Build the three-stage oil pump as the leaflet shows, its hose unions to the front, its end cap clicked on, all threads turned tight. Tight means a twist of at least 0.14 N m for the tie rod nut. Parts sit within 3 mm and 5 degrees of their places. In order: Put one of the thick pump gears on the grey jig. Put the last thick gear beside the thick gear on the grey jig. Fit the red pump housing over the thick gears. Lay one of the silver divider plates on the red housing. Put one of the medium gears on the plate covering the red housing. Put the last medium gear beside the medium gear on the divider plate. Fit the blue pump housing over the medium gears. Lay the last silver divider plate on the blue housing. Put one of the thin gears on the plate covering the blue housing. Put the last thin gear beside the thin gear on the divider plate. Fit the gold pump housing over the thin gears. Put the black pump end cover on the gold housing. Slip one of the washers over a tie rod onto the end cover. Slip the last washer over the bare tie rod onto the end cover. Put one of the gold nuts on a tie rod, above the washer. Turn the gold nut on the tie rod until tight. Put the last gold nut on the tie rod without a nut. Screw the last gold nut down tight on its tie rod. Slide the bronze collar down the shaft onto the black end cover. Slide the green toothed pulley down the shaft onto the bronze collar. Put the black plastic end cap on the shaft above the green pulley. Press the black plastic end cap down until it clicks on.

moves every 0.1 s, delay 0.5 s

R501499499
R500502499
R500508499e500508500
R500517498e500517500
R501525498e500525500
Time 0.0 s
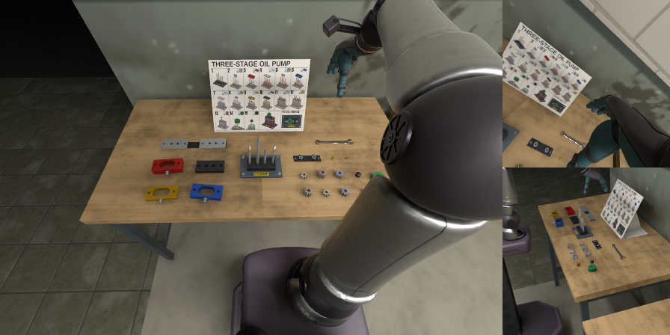C555 R560585385500600500501500600096t515488623i521606624m504606625r487607622l472604602e538529273

R501531498e500527500
R501531499e500527500
R500528499e500526500
R500525499e500526500
R500523499e500526500
R501524499e500526500
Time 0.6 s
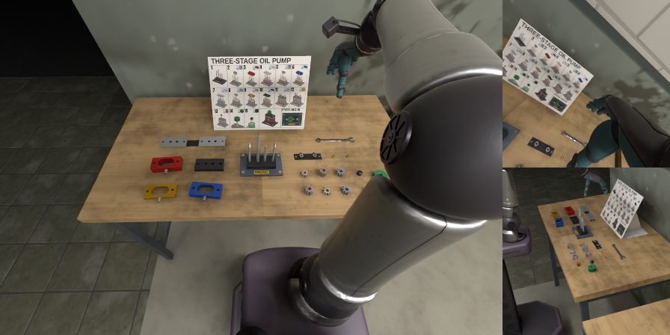C556 R560588384500600500502500600096t515488623i521606624m504606625r487607622l472604602e538532271

R501523499e500526500
R501519499e500526500
R500511499
hold
hold
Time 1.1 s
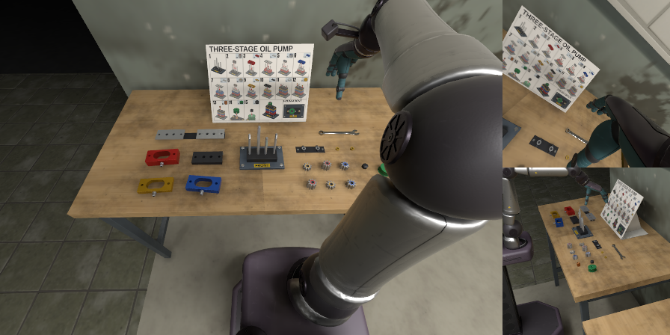C555 R560586384500600500502500600096t515488623i521606624m504606625r487607622l472604602e538530271

hold
hold
R500508489500496502500t500504501i500496501m500495500r500495500l500497502
R499517478499493503500t500512501i500488501m500488500r500488500l500491505
R498528464499488505500t500511501i500486501m500488500r500488500
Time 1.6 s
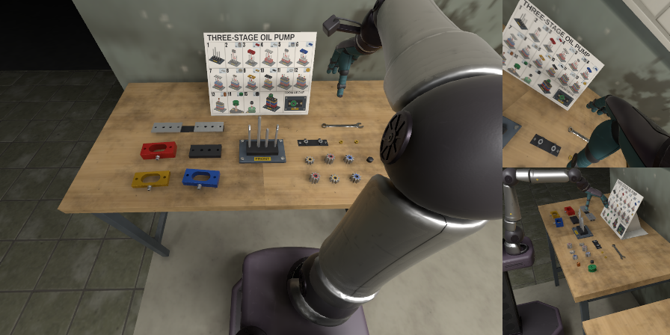C555 R564587386500600500502500600096t515488623i521606624m504606625r487607622l472604602e542531274

R496534456499485506500t500513500i500488500m500488500r500488500l501491504
R495539452499483507500t500512500i500489500m500488500r500488500l501491503
R495540450498483507500t500512500i500489500m500488500r500488500l501490502
R495540450498483507500t500512500i500489500m500488500r500489500l500492501
R495540450498483507500t500511500i500496500m500498500r500495500l500494500
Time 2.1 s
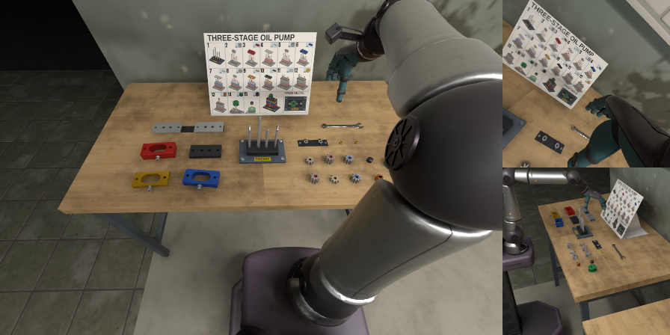C555 R564592380497600499495501600082t515498624i521594626m504596625r488596622l472597606e542531270

R495541451498482507500t500502500i500497500m500496500r500496500l500496500
R495542452498482507500t500503500i500496500l500496500
R495545457498484506500t501518497i500487498m500492499
R496546464498487505500t500506499i500496499m500498499
R498540476499492504500t500496500i500504500m500501500
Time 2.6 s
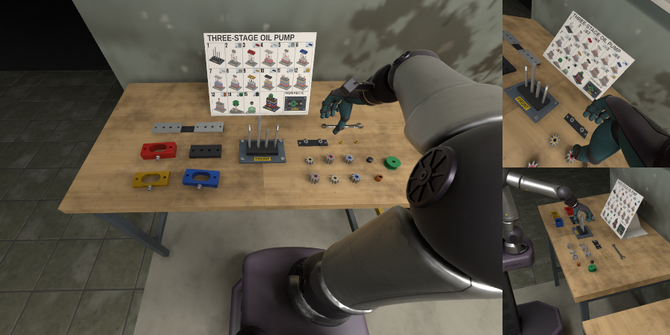C555 R561609359488599495470501595049t515515624i521579626m504580625r488580622l473584609e542530261

R499528488499496502500m500502501
R500515496
Ri500501500
hold
hold
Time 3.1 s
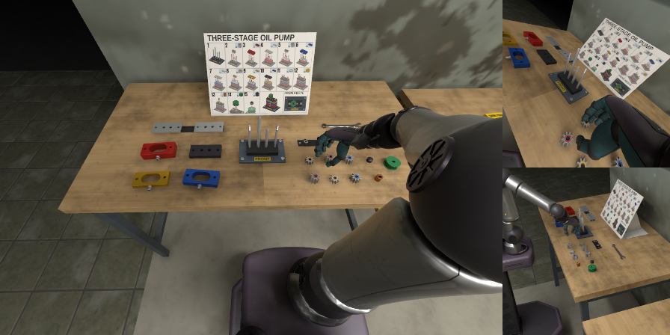C555 R558628342481598489450500587036t515524624i521573625m504576625r488578622l473580609e543530265

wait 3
R498507500501499500500
R496515500501498500500
R495525500
R496530500
R497528500
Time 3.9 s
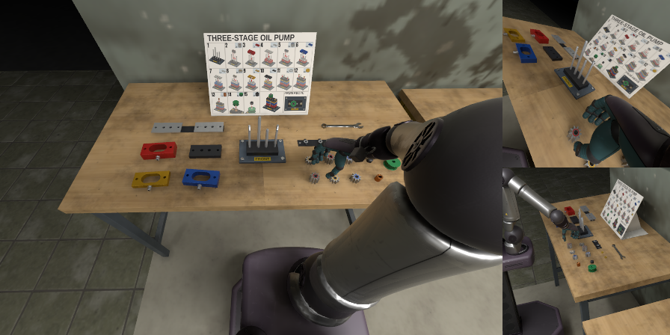C555 R558632341480597488449500586045t515517624i521577625m504577626r488578622l473580609e544530268

R499521500
R499511500
R500504499
hold
hold
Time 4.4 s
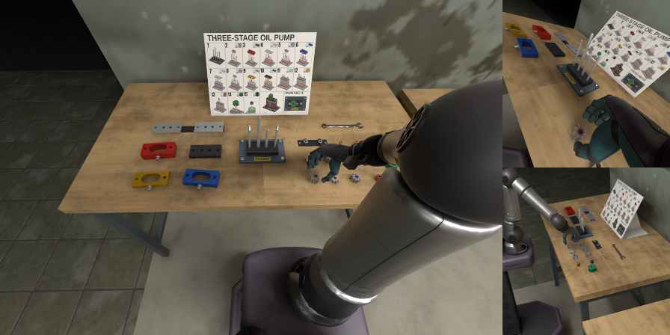C555 R557642341481597489448500585045t515517624i521577625m504577626r488578622l473580609e545531275

hold
hold
hold
hold
hold
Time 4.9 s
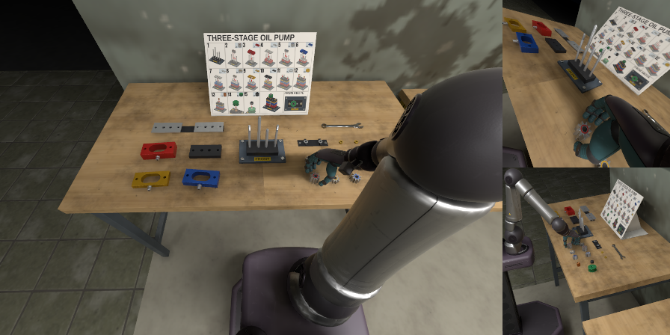C555 R556644341481597489448500585045t515517624i521577625m504577626r488578622l473580609e546532277

hold
Rt500512500i500488500m500488500r500488500l500488500
Rm500487500
Rt500511500i500488500m500487499r500488500l500489500
Rt500503500i500495500l500495500
Rt500499500m500499499r500494500l500494500
Rt500508498i500497499m500498499r500495500l500495500
Rt501517495i500494497m500496498
Rt502522493i499491497m500494498
Rt502520494i499490497
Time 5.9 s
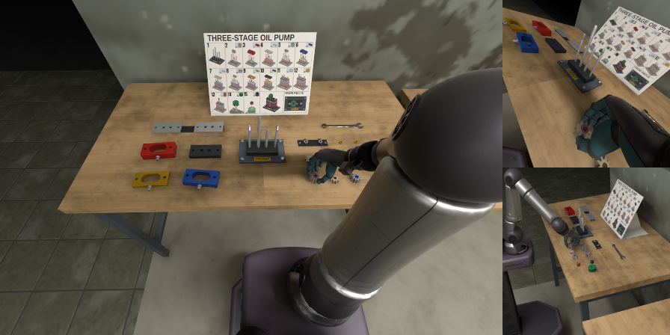C555 R556644341481597489448500585024t515526625i521565626m504565626r488565622l472567609e546532277

Ri499489497m501492497r500499500l500499500
hold
hold
R501493499i500489497
R501487499
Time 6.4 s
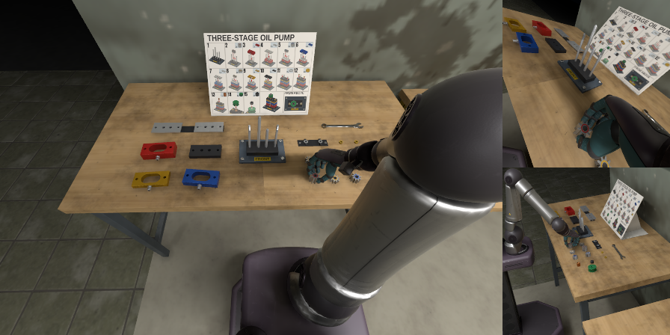C555 R556644341481597489448500585021t515529624i520565625m504565625r488560622l472562609e546532277

R500476500
R498468501
R491458506500499500500
R484452512
R475451519
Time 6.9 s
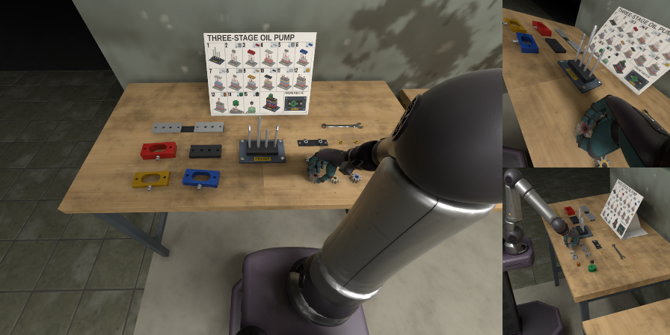C555 R557642341481597489448500585020t515529624i521565625m505565625r488559622l472561609e546532276

R470454524
R466457527
R464459529
R461465531
R457473533
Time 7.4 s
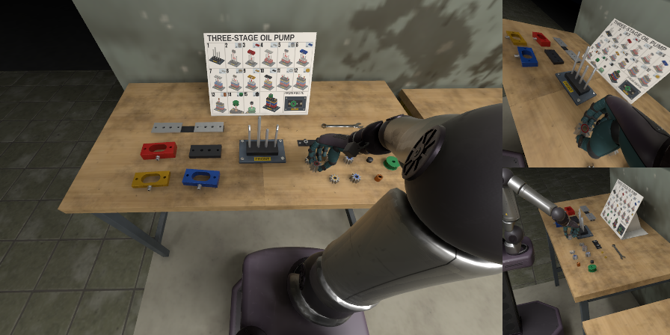C555 R552626345481598489447500585020t515529624i521564625m505565625r488559622l472561609e542530264

R455485535
R454494536
R455504535
R459510532
R472514522
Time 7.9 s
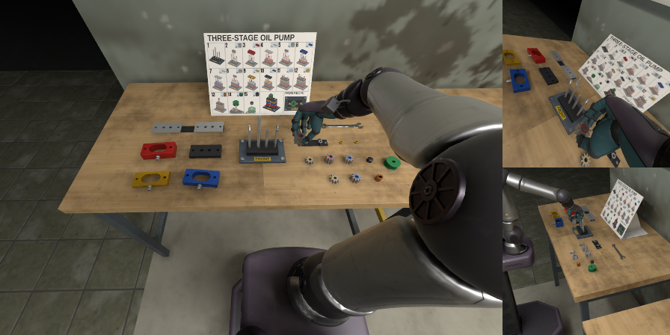C555 R534609359481598488447500585020t515529624i521564625m505565625r488559622l472561609e542530262

R487513510
R498508502
hold
hold
hold
